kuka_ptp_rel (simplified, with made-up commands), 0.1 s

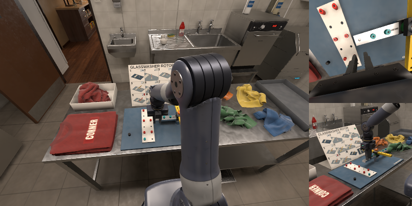R joints -12 33 95 0 52 12, 473 86 101, 0 0 -100, 0 -100 0, 22. Torso joints 527. Base. Head -6 45. Camera 22 146 706, 70 -7 -71, -10 -100 0

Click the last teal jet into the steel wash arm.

PTP_REL {A1 -2.74, A2 -0.14, A3 2.09, A4 -0.02, A5 -1.96, A6 2.75}
